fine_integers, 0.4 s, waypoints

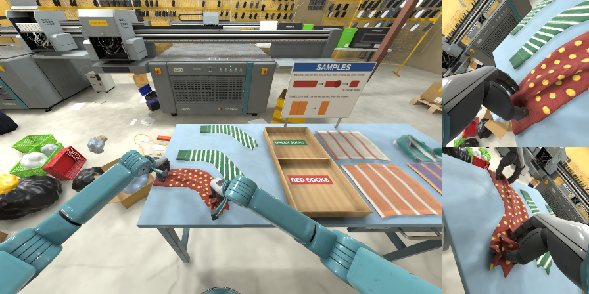R 445 9 837, 1 1 -100, 87 49 1, 26, tips 16 25 124, 21 67 125, 4 66 125. L 565 257 836, 1 0 -100, -100 0 -1, 46, tips 15 -16 124, 21 -77 125, 4 -77 125. Base. Head 0 42. Camera 146 0 1384, 74 0 -67, 0 -100 0
44546,932,83655,15878,27070,127,2623,1562,2526,12430,2061,6684,12473,431,6614,12469,56465,25651,83634,-22189,22198,-67,4629,1503,-1600,12430,2139,-7717,12531,391,-7741,12544,0,0,0,-11,7346

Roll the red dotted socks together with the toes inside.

44994,1126,83346,15924,27097,16,1501,1513,3105,12433,2065,5985,12527,434,5977,12495,56482,25639,83526,-22196,22207,-53,4680,1431,-1595,12432,2148,-7723,12530,366,-7750,12561,5,-1,0,7,7328
